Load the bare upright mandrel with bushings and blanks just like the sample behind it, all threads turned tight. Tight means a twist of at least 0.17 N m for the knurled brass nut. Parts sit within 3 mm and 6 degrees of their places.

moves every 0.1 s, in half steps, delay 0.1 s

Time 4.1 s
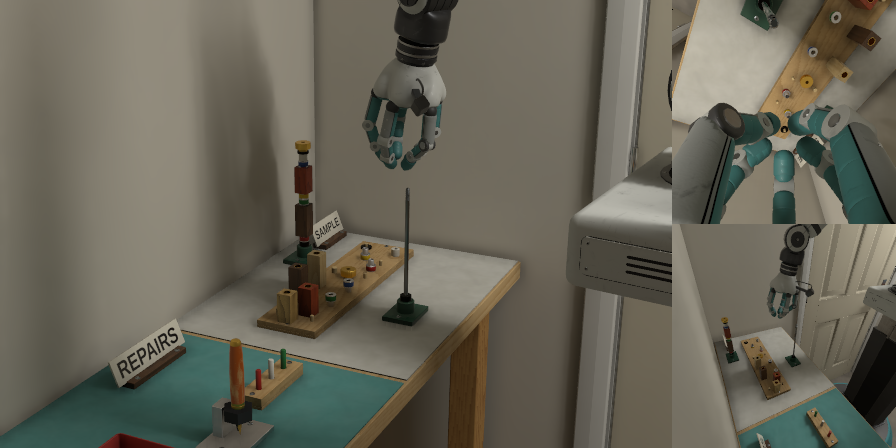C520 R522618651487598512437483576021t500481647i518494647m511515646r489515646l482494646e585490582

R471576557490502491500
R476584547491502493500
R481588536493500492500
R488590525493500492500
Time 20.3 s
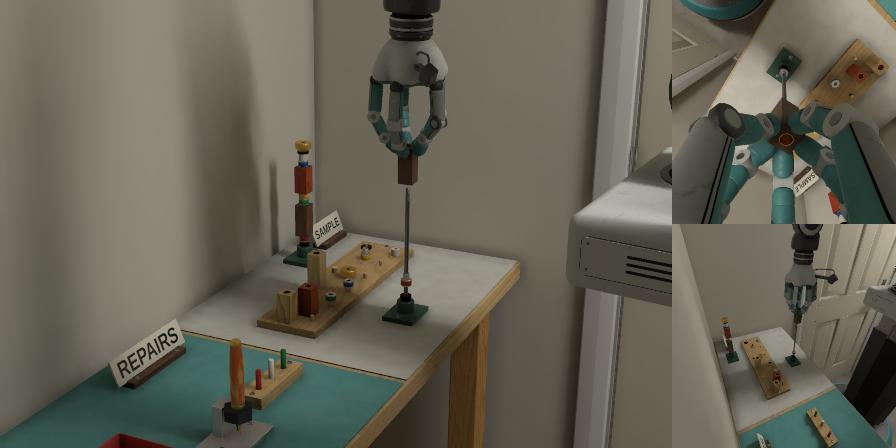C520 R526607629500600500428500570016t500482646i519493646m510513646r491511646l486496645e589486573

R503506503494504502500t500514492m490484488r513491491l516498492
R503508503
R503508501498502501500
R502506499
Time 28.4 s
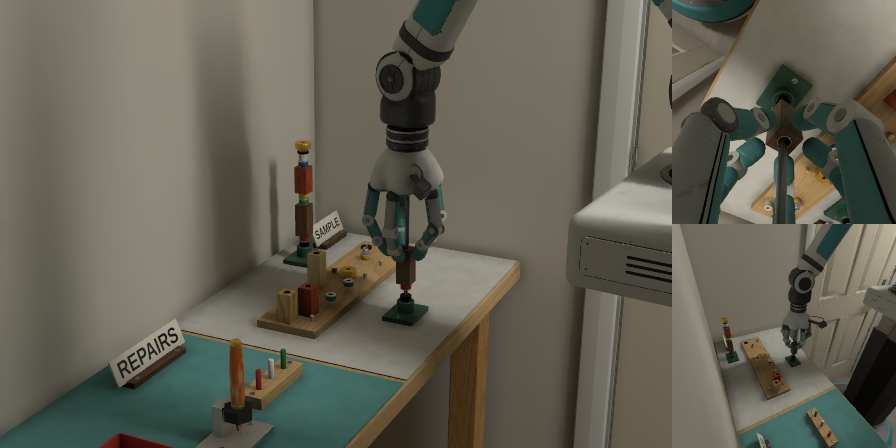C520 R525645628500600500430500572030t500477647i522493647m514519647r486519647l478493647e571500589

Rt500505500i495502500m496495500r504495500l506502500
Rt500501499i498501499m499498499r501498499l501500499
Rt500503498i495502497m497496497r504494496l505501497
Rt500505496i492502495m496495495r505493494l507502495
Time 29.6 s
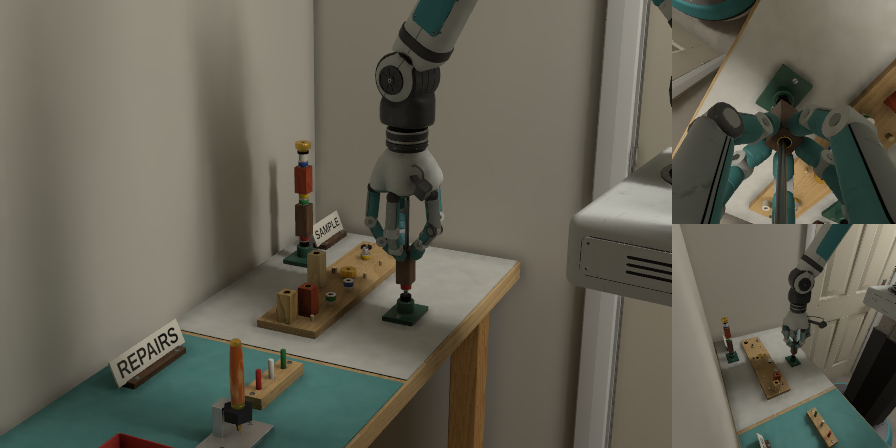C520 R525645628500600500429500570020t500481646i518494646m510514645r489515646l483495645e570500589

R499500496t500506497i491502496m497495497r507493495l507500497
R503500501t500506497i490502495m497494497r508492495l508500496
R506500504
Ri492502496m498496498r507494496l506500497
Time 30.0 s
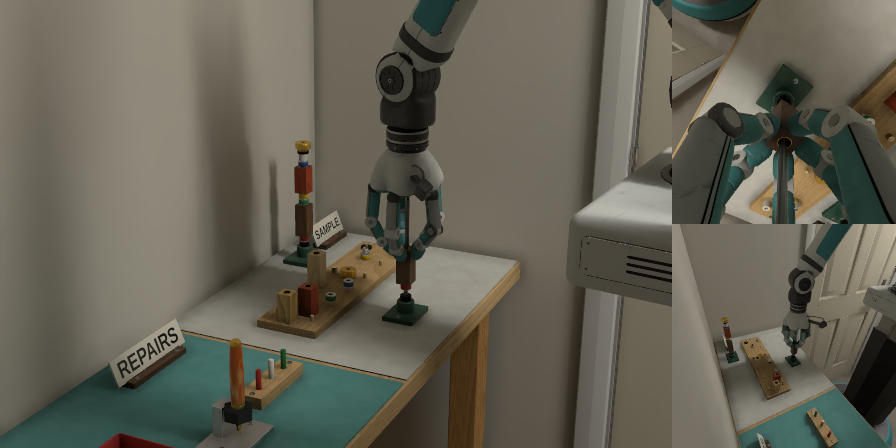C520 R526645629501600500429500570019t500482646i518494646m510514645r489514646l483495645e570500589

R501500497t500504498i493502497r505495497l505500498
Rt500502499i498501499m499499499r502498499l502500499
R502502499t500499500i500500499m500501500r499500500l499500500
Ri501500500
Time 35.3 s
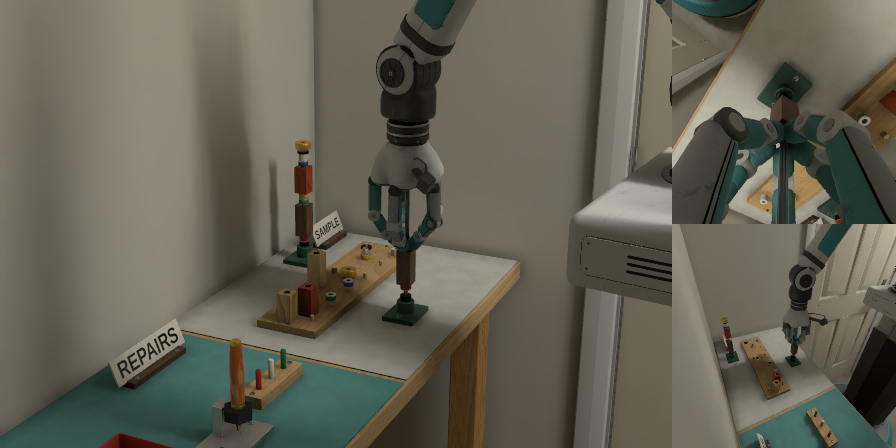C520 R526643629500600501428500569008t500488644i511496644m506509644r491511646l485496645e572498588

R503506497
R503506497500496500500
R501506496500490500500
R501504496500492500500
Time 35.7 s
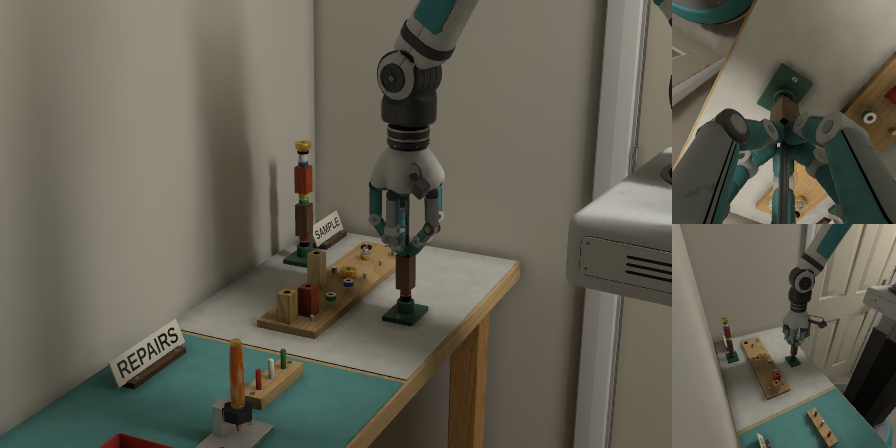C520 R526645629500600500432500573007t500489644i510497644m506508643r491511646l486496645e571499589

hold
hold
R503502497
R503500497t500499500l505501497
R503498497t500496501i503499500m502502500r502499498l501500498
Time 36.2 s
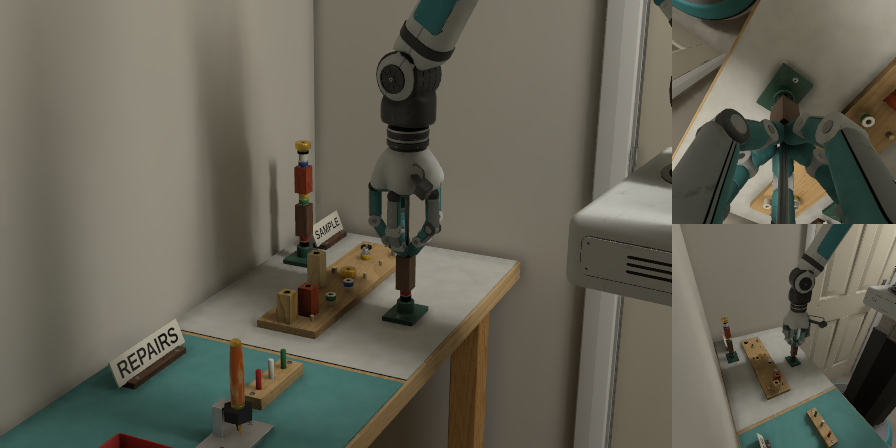C520 R526645629500600501429500571007t500489644i510497644m505508643r491511646l486496645e571499589

R503496497t500490502i509497502m506508502r497505500l494497500
Rt500487503i514495503m509512504r494509501l490496502
R501496497t500489502m508511503r494509501l489496502
hold
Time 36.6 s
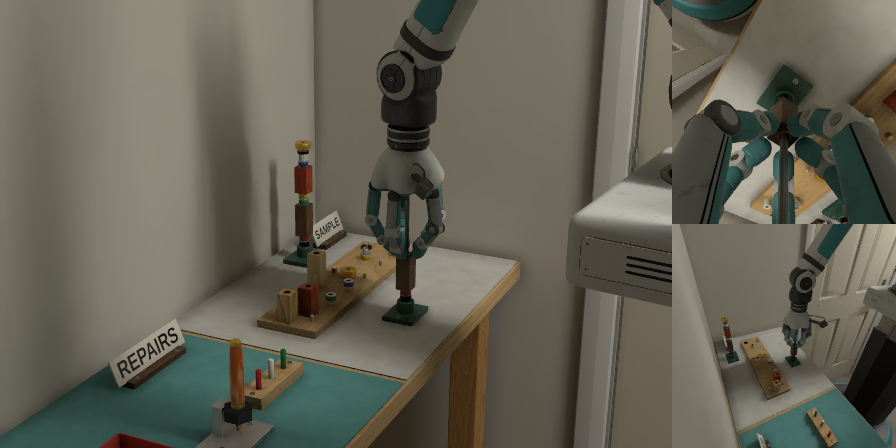C520 R526644628500600501429500571026t500478646i520494646m512516646r487517646l480494646e571499589

Rl497499500
hold
hold
R502488499t500502500i498501500m499499500r501499500l501500500
R502474499t500506500i495502500m497496500r503496500l504501500
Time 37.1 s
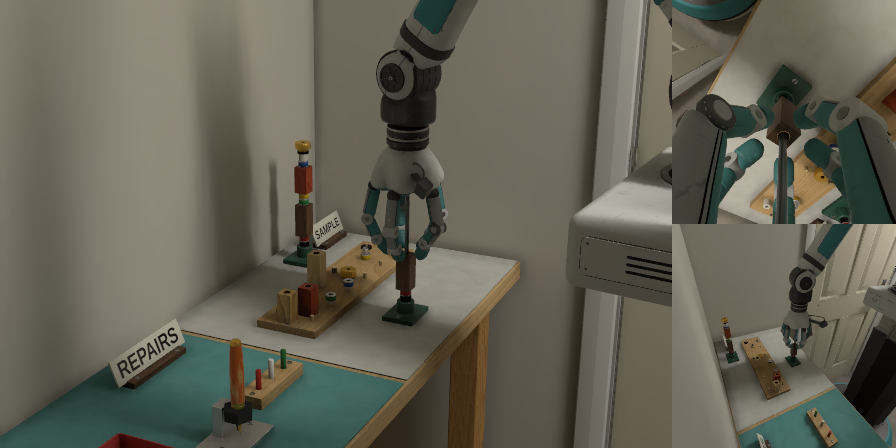C520 R526644628500600500429500571036t500474647i525492647m515521647r485521646l475492646e571499588

R502448499
R504426499t500505500i495502500m497496500r503496500l504501500
R504412499t500501499i498501499m499498499r501499499l501500499
R502410499500498500500t500505498i493502497m496494497r504494497l506502497
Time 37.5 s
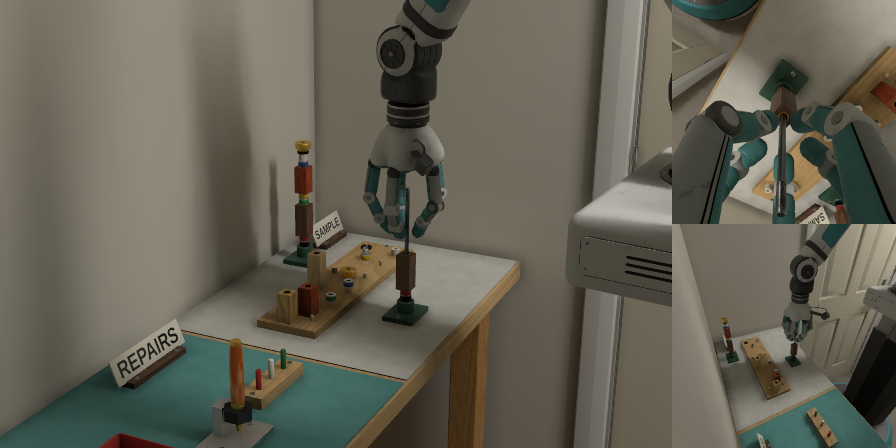C520 R526634628500600501429500571026t500480647i520494647m512517647r487518647l479493646e576494584

R494426502500494500500t500501500i499500500m499499500r501499500l501500500
R484454503500490500500t500501500i499500500m499499500r500499500l501500500
R460488506497484499500t500505498i493502497m496494497r504494497l507502498
R438516509497476499500t500499501i501500501m501501501r500500501l501500501
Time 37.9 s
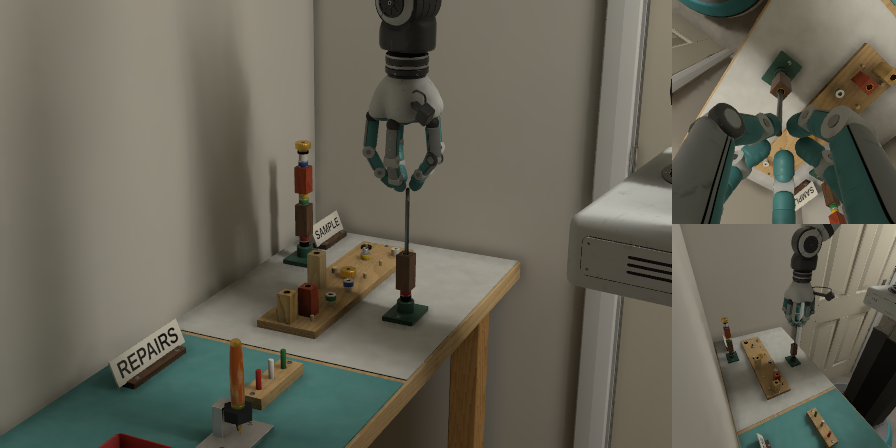C520 R524618628500600501426499568020t500482646i517495646m511515646r489515646l481494645e583489578

R426542511500474500500t500498501
R425560509501476502500l497499502
R435576508501486502500r499502501
R450586507
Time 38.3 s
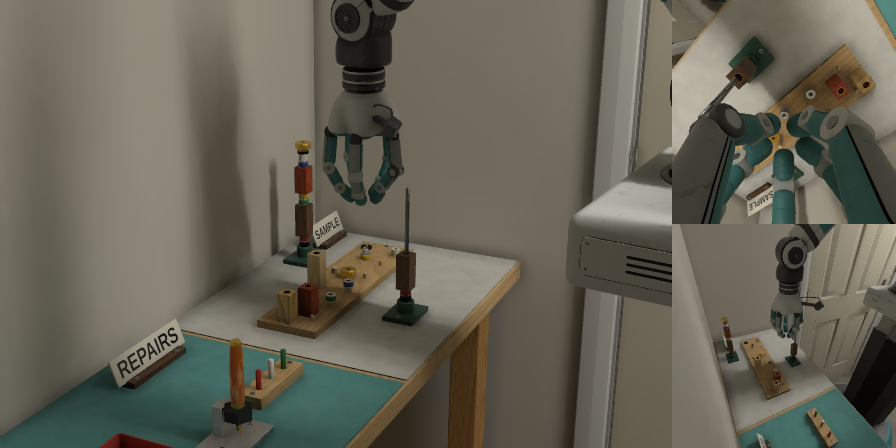C520 R506629630501600500414501552021t500481647i517495647m511515647r489514646l483494646e566500586

R466592506
R478590503501500502500
R488572502
R496550501
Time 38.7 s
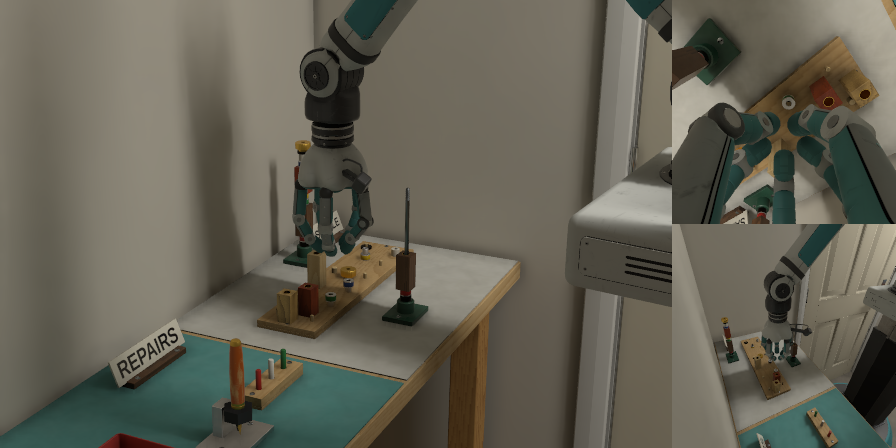C520 R499646631501600500414501551022t500481647i517495647m511515647r489515647l482494646e557510591

R502530499
R504518499
hold
R503502501
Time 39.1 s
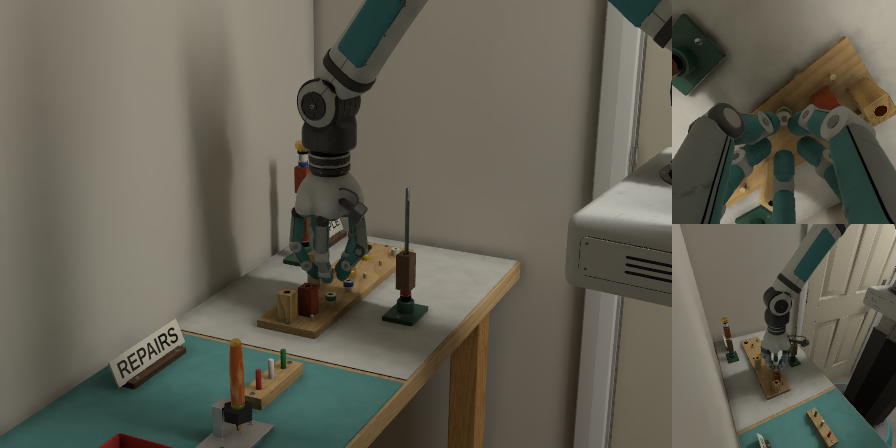C520 R498655631500600500414500551022t500481647i517495647m511515647r489515647l482494646e554515593

hold
hold
R504508499
R503520497500498500500
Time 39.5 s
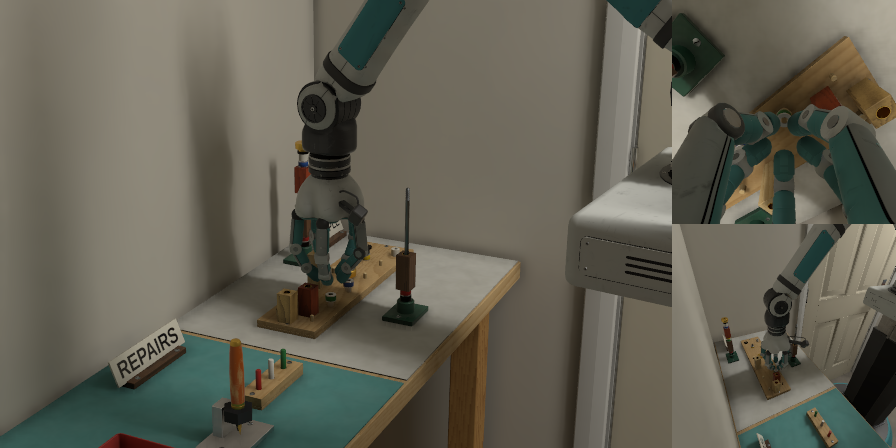C520 R498655631500600500414500551022t500481647i517495647m511515647r489515647l482494646e554515593

R502528499
R500526500
R504522499
R504514499t500502500i498500500m499499500r501499500l501501500
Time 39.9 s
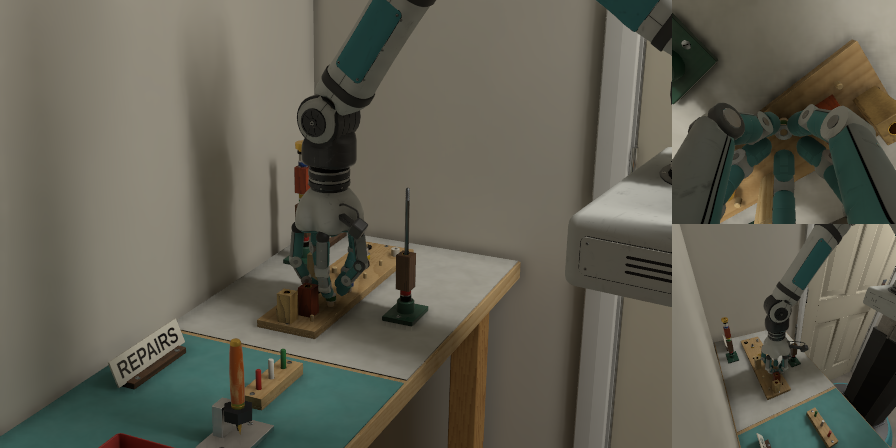C520 R498661631500600500414500550022t500481647i517495647m511515647r489515647l482494646e551519594

R503508501t500505500i495501500m497496500r503496500l504502500
R503504501t500505500
Rt500505500i495502500m497496500r503496500l505501500
Rt500505500i494502500m497495500r503495500l505501500
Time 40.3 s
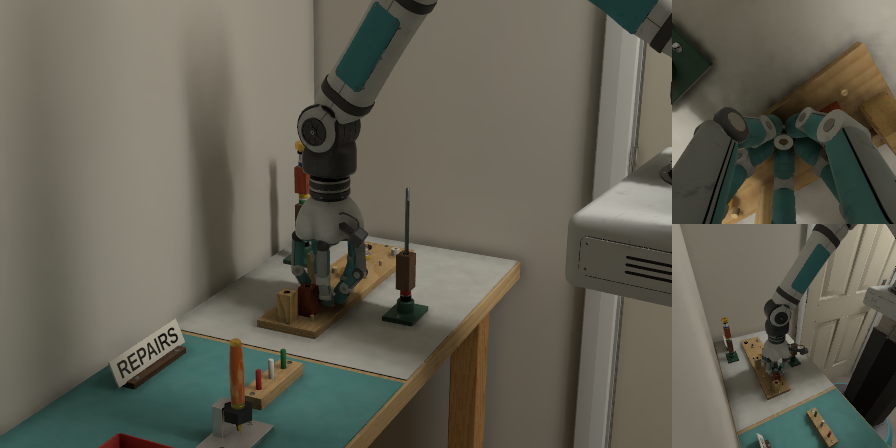C520 R498664631500600500414500550015t500485647i514495647m509513647r491513647l485495647e550521595

Rt500502499i496501498m498497498r502497498l503501498
Rt500507495i489504493m493491493r507490493l510503493
Rt500512492i483506487m489485488r512485487l517506488
Rt500514491i481506486m488484487r513484486l519506487
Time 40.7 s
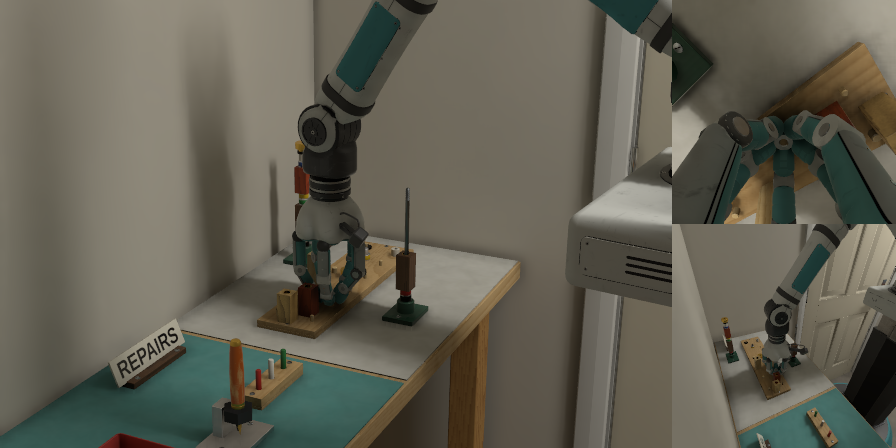C520 R498664631500600500414500550011t500487646i512496647m508511646r491511647l487496646e550521595

Rt500513492i482506487r512484487l518505488
Ri482506488m488486488
Rm488486489
R502496499
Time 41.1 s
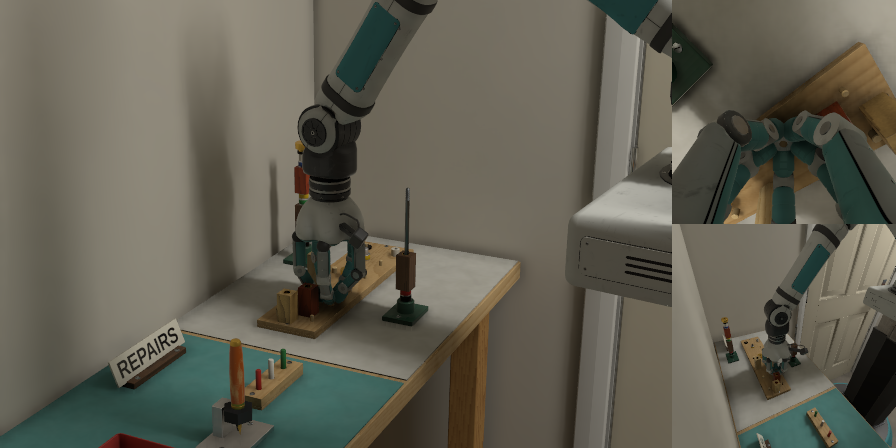C520 R498664631500600500414500550010t500487646i511496646m508510646r492511646l487496646e550521595

hold
hold
hold
R504490499
R504478499
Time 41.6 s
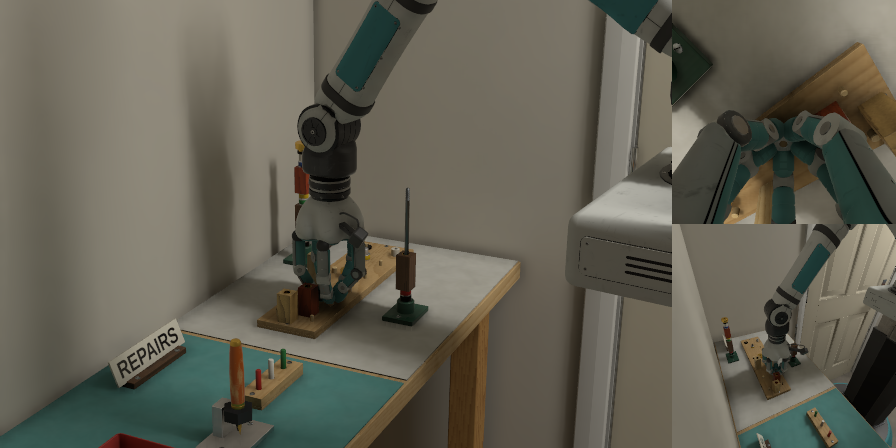C520 R498663631500600500414500550010t500487646i511496646m508510646r492511646l487496646e550520595

R503456501
R504434501i483506489m487487489r513485488l519504489
R508412499
R515398499
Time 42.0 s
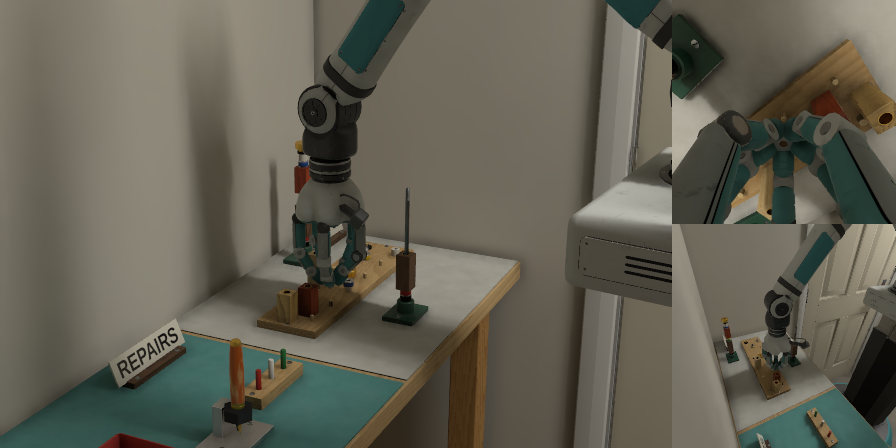C520 R498654631500600500414500550010t500487646i511496646m508510646r492511646l487496646e554515593

R525394498
R535396496
R547402496
R560410496
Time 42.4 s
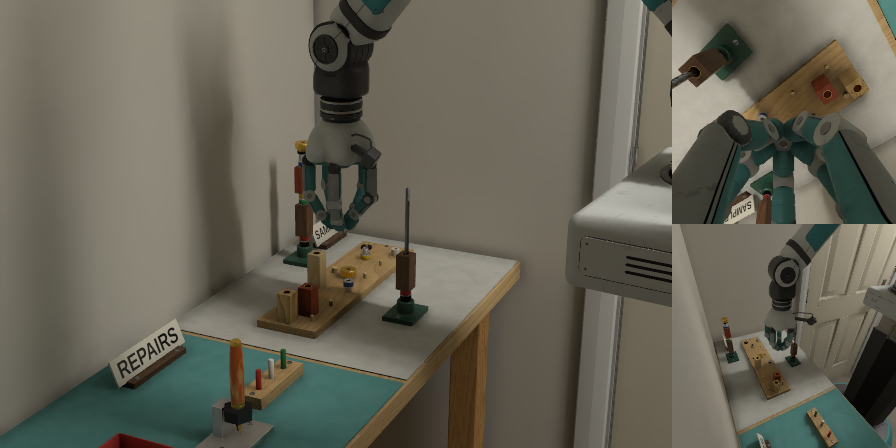C520 R503632630500600501414500551010t500487646i511496646m508510646r492511646l487496646e566501586

R574426493
R584444492
R574470493
R556490495
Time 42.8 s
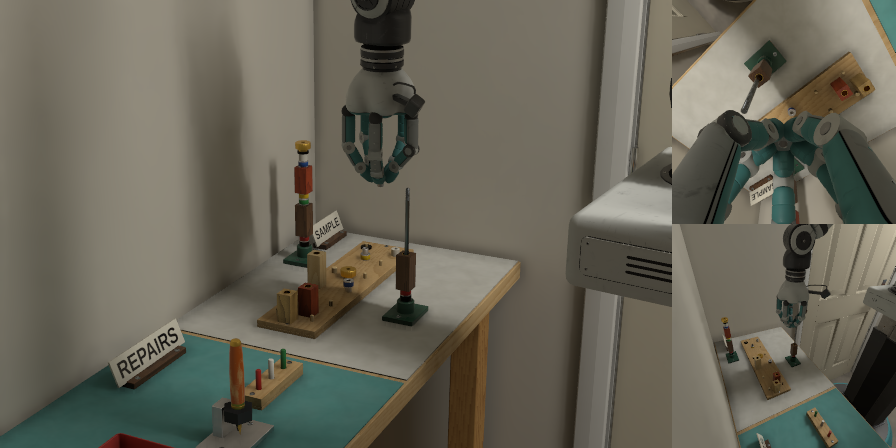C520 R518616629500600501414499551010t500487646i511496646m508510646r492511646l487496646e581490578

R529500498
R510500499
hold
hold
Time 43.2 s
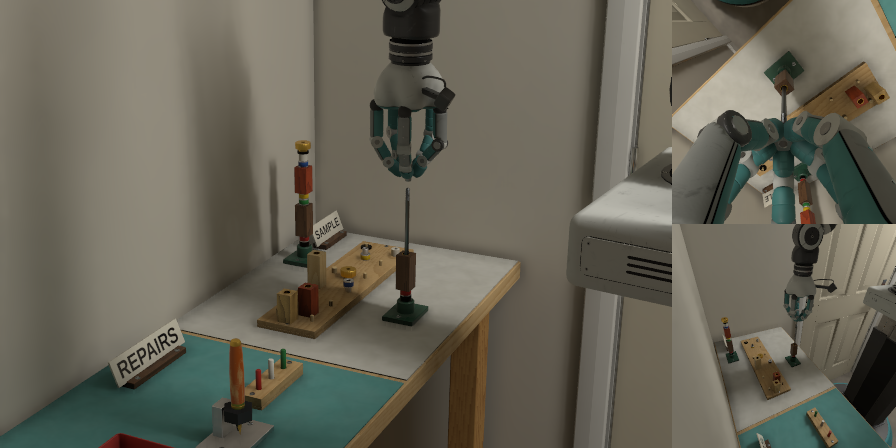C520 R526615628500600500414500550010t500487646i511496646m508510646r492511646l487496646e586488576

R503500501
R503506501
R502508499
R502508499
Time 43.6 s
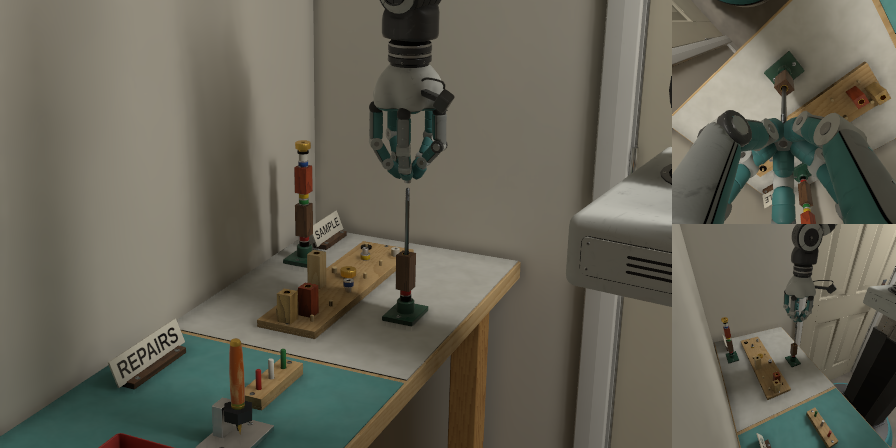C520 R526616628500600500414500550010t500487646i511496646m508510646r492511646l487496646e585488576

R502508499i483505489m487487489r513484487l519504487
R502508499
R503506501
R503506501
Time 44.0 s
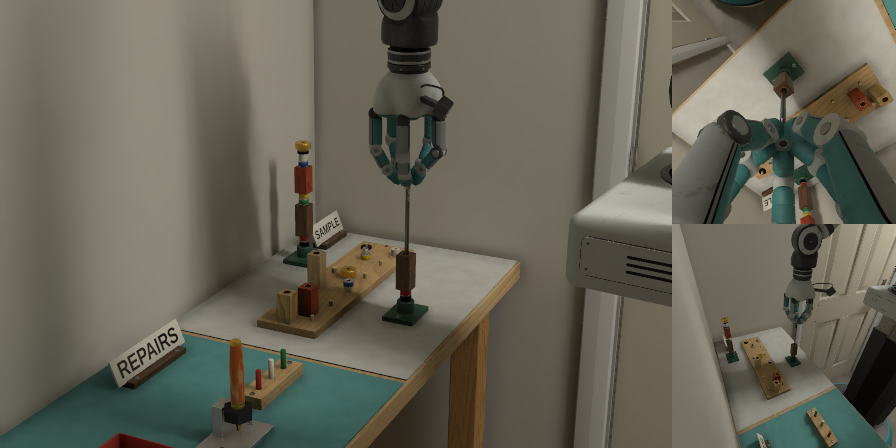C520 R525618628500600500414500550010t500487646i511496646m507510646r492511646l487496646e584489577

R502506499
hold
hold
hold
R504514501
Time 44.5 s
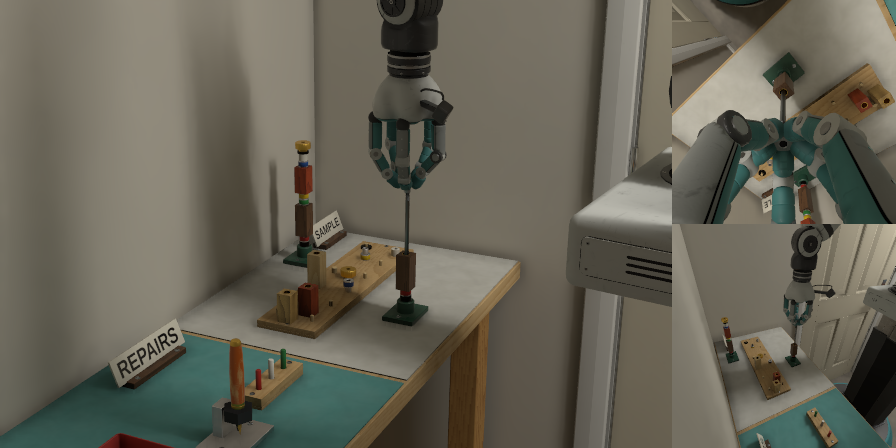C520 R525619628500600500414500550010t500487646i511496646m507510646r492511646l487496646e583489578

R504534501
R502554499
R502564499
R502568499
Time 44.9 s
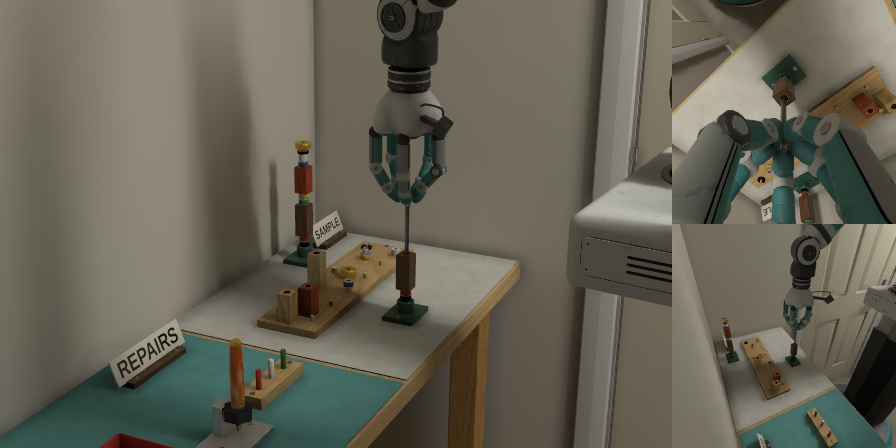C520 R526626628500600500414500550010t500487646i511496646m507510646r492511646l487496646e580491581

R502568499t499513492r514485486l519504488
R502556499
R502540499
R502522499
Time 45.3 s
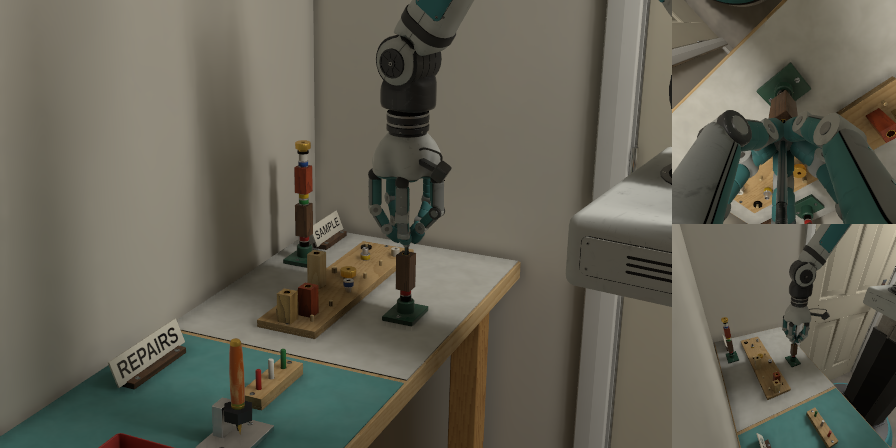C520 R526641628501600500414500550010t500487646i511496646m507510646r492511646l487496646e573497587

R502508499t499510494i487504492m491490492r511488491l515503491
Rt500503499i496501498m497497498r504496498l505501498
Rt500499500i501500500m500501500r499500500l499500500
R502500499
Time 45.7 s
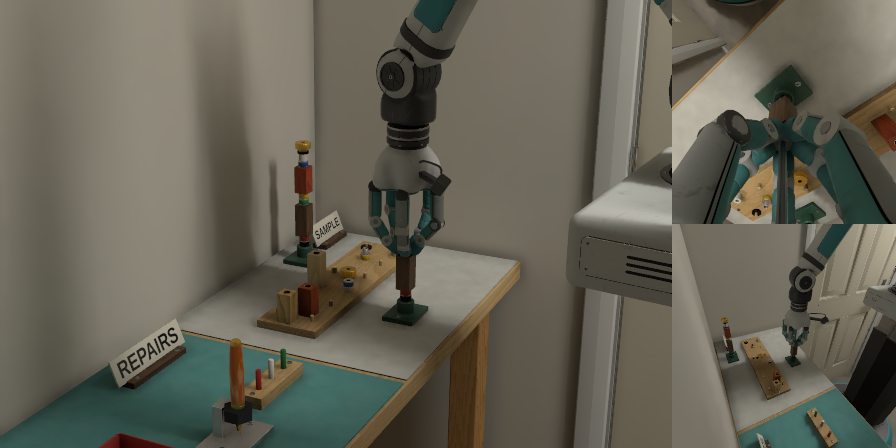C520 R526644628500600500414500550011t500487646i512496646m508511646r491511646l486496646e571499588

Rt500499499m500500499r500500499
Ri500500499m500501499r500501499l500500499
Rt500497499i503499499m502502499r499503499l498499499
Rt500496500i504498500m503504500r498504500l496498500
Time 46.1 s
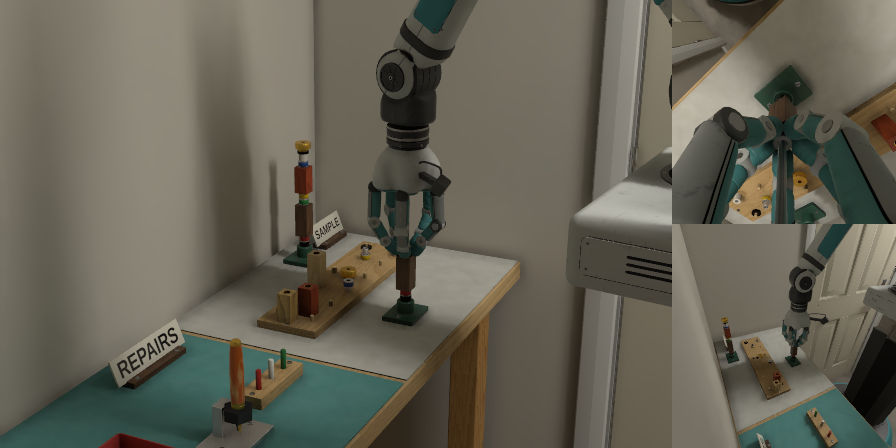C520 R525644628500600500414500550014t500485646i513495646m508512646r490512646l485495646e571499588

Ri504499500m502503500
Ri503499501m502502501r499501501
Ri502500500r500501500
hold
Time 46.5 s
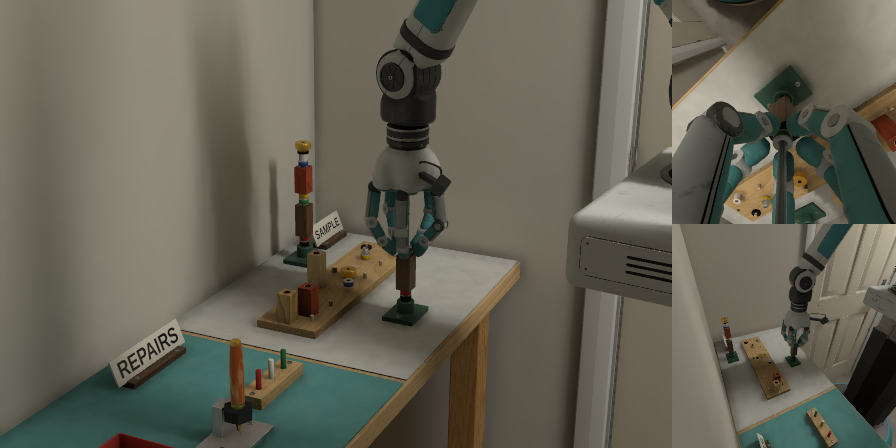C520 R525644628500600500414500550023t500480646i519494646m512516646r489516646l481493646e571499588

Rt500499500i502500500m501501500
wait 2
R503486501t500499501r499501501
R503468501
R502442499l499500500
R504420499
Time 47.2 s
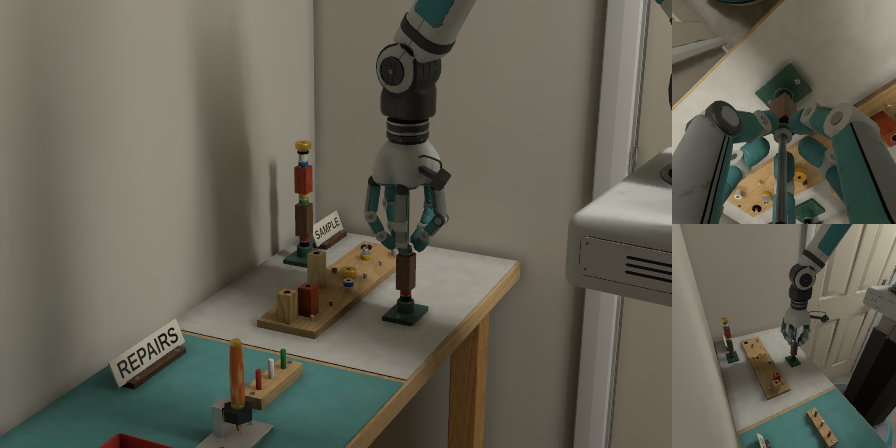C520 R525641628500600500414500550025t500479647i519494646m512516646r488517647l481493646e573497587

R504404499
R503404503
R497424520
R490452539
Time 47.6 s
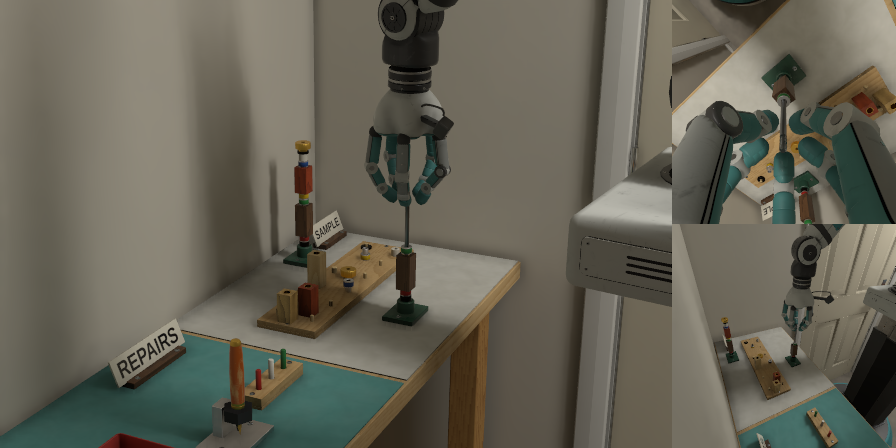C520 R526622628500600501414500550025t500479647i519494646m512516646r488517647l480493646e582490579

R484480569
R478502595
R475520604
R476532602
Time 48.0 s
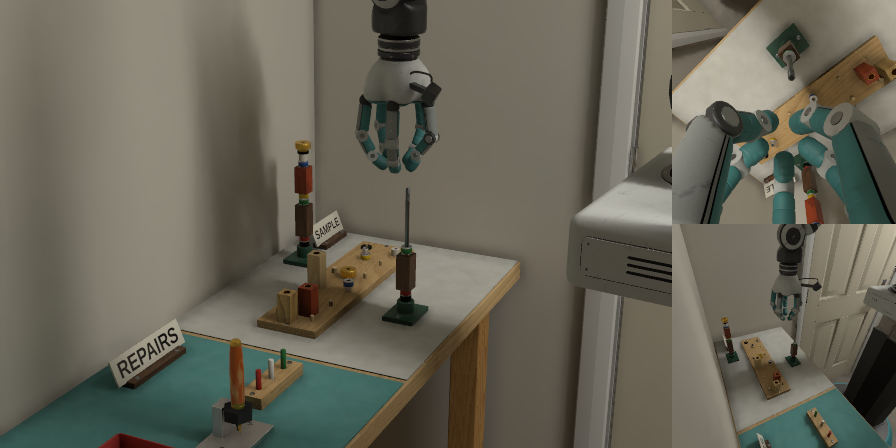C520 R522616642500600500414500550025t500479647i519494646m512516646r488517647l480493646e580493585

R478544595
R480556588
R482568581501500502500
R483578572
